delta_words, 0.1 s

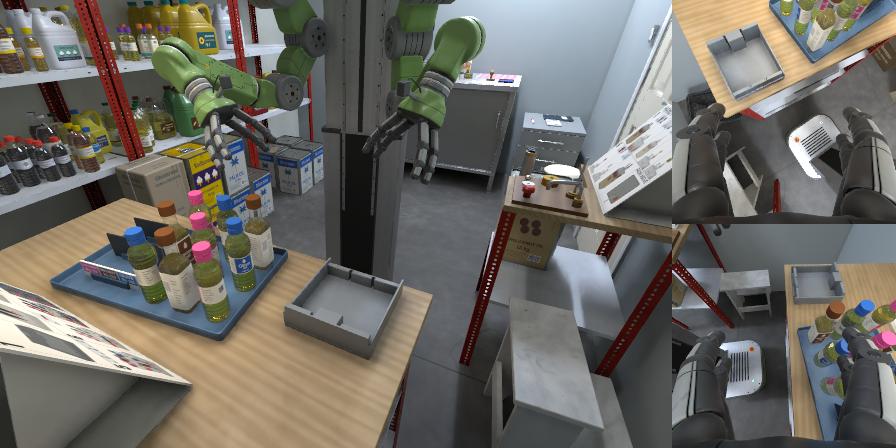R -204 248 735, 62 70 -36, -48 -3 -88, 126, tips 18 -74 147, 18 74 147, -18 74 147, -18 -74 147. L 120 249 657, -45 86 -25, -55 -5 83, 126, tips 18 74 147, 18 -74 147, -18 -74 147, -18 74 147. Base. Camera 472, 0 52 86, 100 1 0

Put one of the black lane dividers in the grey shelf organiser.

R right 1 away 1 tipaway 0 L right 1 away 1 tipaway 0 B543495546
